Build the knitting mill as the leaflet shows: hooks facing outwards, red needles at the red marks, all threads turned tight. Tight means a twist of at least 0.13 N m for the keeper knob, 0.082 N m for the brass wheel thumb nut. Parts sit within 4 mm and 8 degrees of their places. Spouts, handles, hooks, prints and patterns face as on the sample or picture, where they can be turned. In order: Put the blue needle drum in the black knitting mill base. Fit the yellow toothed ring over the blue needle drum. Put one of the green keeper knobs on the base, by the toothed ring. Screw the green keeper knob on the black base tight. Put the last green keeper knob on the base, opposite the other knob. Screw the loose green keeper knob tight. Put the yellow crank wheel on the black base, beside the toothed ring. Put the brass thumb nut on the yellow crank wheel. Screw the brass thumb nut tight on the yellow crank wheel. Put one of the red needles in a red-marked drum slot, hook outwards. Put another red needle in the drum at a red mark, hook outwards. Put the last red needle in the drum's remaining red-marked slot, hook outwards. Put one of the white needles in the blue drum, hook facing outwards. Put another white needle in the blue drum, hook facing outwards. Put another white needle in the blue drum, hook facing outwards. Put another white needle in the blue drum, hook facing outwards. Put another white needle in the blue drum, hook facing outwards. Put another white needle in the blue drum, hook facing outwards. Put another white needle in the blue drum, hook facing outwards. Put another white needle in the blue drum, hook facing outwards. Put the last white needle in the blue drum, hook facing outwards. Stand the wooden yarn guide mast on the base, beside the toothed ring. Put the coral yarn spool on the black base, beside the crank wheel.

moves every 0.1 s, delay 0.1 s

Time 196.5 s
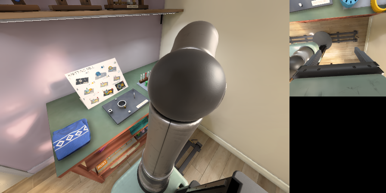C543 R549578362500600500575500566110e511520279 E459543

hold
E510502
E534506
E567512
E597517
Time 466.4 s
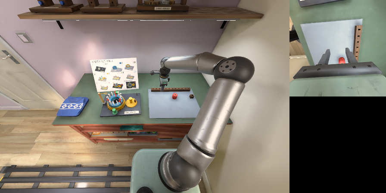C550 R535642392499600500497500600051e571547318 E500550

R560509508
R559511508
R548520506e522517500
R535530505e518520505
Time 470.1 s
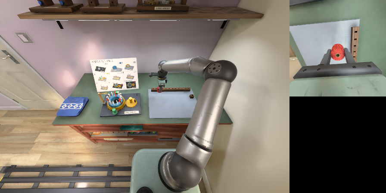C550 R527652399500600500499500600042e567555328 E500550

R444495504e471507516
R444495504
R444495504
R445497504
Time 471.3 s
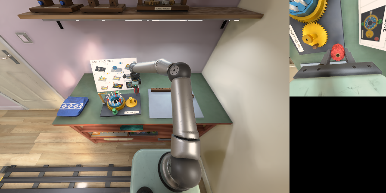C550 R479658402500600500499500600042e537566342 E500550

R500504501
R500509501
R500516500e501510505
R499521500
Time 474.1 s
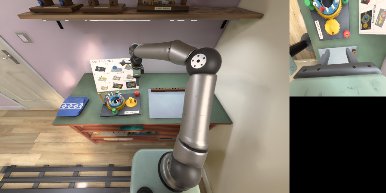C550 R485619386500600501499499600053e545542322 E500550

R504497490
hold
hold
hold
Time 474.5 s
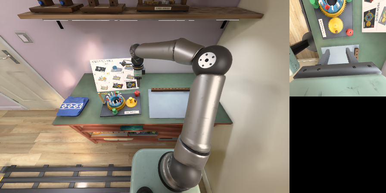C550 R487617381500600500499500600053e548539318 E500550

hold
hold
hold
hold
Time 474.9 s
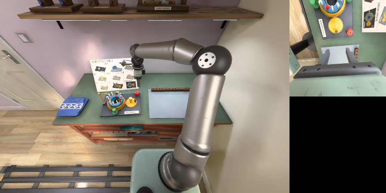C550 R487617382500600500499500600053e548539318 E500550

hold
hold
hold
hold
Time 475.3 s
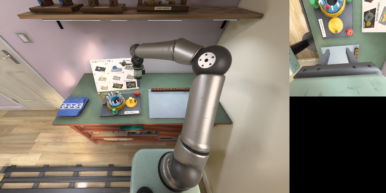C550 R487617382500600500499500600053e548539318 E500550

done
